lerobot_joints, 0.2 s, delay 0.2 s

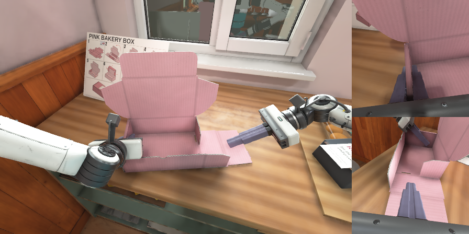R joints 64 66 -76 85 -38 67 -90, 470 -219 51, 2 86 -51, 100 -2 1, 0. L joints 106 26 -133 122 -155 70 -58, 543 120 29, 81 -2 -59, -3 -100 0, 9. Torso joints 298. Base. Camera 153 -8 455, 75 -7 -66, -9 -100 0
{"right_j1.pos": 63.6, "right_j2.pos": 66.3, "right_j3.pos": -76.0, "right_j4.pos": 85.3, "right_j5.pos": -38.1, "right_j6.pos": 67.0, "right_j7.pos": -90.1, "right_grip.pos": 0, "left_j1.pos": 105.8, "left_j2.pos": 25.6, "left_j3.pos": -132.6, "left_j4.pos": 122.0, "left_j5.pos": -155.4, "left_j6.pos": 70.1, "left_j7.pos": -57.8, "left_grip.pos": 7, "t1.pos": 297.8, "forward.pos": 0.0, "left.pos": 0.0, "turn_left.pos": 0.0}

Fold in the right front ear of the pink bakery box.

{"right_j1.pos": 56.8, "right_j2.pos": 77.4, "right_j3.pos": -76.0, "right_j4.pos": 103.1, "right_j5.pos": -37.2, "right_j6.pos": 58.4, "right_j7.pos": -91.4, "right_grip.pos": 0, "left_j1.pos": 104.7, "left_j2.pos": 25.2, "left_j3.pos": -132.8, "left_j4.pos": 121.7, "left_j5.pos": -157.3, "left_j6.pos": 71.3, "left_j7.pos": -56.5, "left_grip.pos": 0, "t1.pos": 297.5, "forward.pos": -0.1, "left.pos": -0.1, "turn_left.pos": 0.0}
